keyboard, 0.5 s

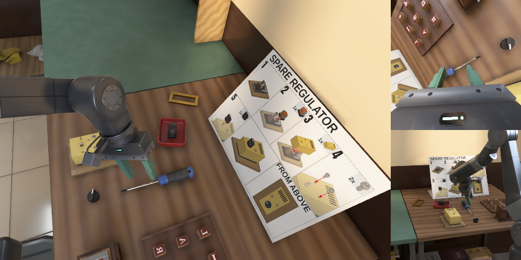R -68 537 242, 32 91 -26, -92 37 14, 52. Camera 1363, 10 81 58, 99 -12 0

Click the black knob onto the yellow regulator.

> a89 r1 s23 k24 q57 l1
